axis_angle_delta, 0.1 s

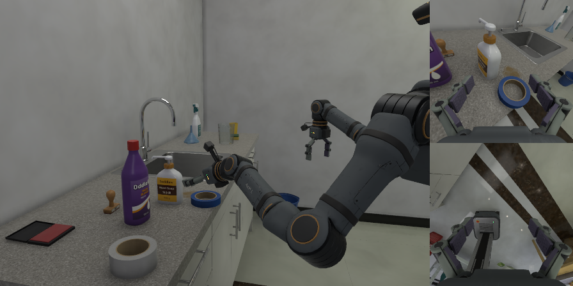R 641 -216 104, 0 0 -100, 0 -100 0, 106. L 639 391 124, 93 8 -35, 16 -97 20, 106. Camera -251 858 448, 84 -51 -20, -52 -86 0

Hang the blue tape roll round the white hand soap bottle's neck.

right position: 0.0 0.0 0.0; rotation: 0.64 -0.76 -0.14 0.1; gripper: 10.6
left position: -0.8 -1.5 -3.2; rotation: 0.99 0.11 0.07 7.5
